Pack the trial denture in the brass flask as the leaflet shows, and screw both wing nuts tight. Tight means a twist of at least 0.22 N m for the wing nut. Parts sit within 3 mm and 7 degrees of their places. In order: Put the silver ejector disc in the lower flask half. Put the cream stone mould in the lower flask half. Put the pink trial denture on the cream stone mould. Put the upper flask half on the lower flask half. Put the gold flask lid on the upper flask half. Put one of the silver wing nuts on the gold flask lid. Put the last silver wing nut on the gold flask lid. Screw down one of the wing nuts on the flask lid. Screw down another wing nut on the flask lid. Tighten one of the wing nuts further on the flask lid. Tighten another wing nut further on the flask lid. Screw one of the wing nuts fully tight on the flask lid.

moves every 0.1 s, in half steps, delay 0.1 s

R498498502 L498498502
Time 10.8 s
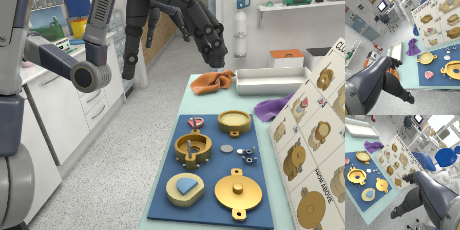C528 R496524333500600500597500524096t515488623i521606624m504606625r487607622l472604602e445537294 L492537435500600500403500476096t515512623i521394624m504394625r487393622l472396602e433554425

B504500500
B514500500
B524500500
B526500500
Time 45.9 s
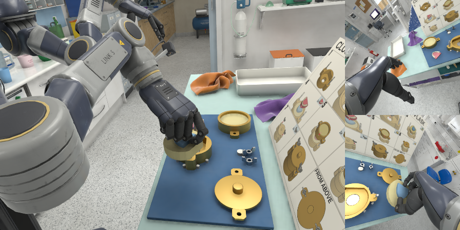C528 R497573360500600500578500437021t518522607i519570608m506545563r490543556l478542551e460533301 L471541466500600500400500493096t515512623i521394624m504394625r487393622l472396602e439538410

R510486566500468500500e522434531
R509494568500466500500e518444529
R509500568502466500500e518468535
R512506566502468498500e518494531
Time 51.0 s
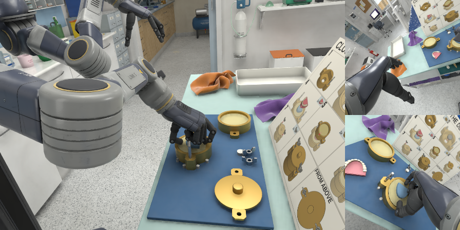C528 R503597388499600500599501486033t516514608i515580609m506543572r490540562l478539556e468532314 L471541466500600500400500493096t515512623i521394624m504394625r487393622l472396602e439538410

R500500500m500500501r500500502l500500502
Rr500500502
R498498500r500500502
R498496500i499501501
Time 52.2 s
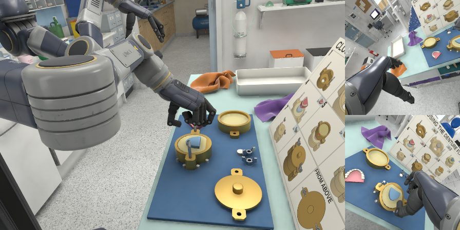C528 R503582387500600500599500486032t516514608i515580609m506543574r490540566l479539560e468524313 L471541466500600500400500493096t515512623i521394624m504394625r487393622l472396602e439538410

R496484501
R498492502
hold
hold
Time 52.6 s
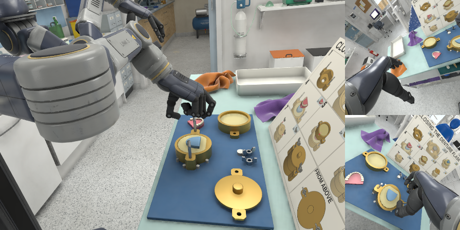C528 R503577387500600500599500486032t516514608i515580609m506543574r490540566l479539560e468522313 L471541466500600500400500493096t515512623i521394624m504394625r487393622l472396602e439538410

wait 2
Rt500500501i500501502
Rt501496507i499506509
Rt503488513i499516514
Rt500480513i500520512
Rt497479507i501515505
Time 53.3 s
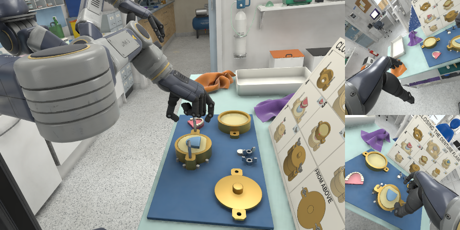C528 R503578387500600500599500486048t518505619i514593622m506543574r490540566l479539560e468522313 L471541466500600500400500493096t515512623i521394624m504394625r487393622l472396602e439538410

Rt499488502i501507500
Rt499495500i500503499
Rt500498500i500503499
hold
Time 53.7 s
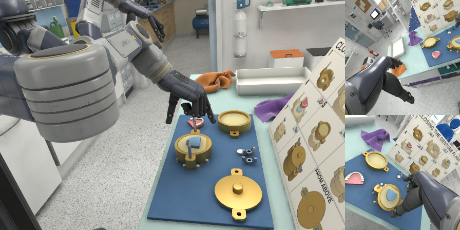C528 R503578387500600500599500486069t515489623i515604624m506543574r490540566l479539560e468522313 L471541466500600500400500493096t515512623i521394624m504394625r487393622l472396602e439538410

hold
R497498508500506498500t500508501i500491501
R498500518500514498500t500514502i500489502
R502504534500526500500t500514501i500488501
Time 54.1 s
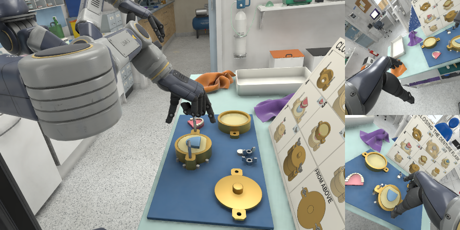C528 R503577389500600500598500482065t515491624i515599625m506543574r490540566l479539560e469522314 L471541466500600500400500493096t515512623i521394624m504394625r487393622l472396602e439538410

R503504551500538500500i500488500
R504504563500550500500i500496500e534510613
R503508571498558500500i500496500e525494630
R502512575498560500500t500502498i500498500e513474633
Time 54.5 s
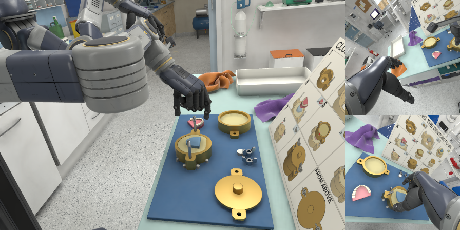C528 R504579400500600500587500451046t515504625i515588626m506543574r490540566l479539560e475524332 L471541466500600500400500493096t515512623i521394624m504394625r487393622l472396602e439538410

R503516573500560500500t499500500i500494500e499470629
R503526569500556498500t500514500i501482498m500500498r500501498l500501498e489492618
R504538561500550498500t500504500i500497500m499500500r500501500l501500500e484522611
R502548549500542500500t500501500i500506500m500500501r500500501e479538586
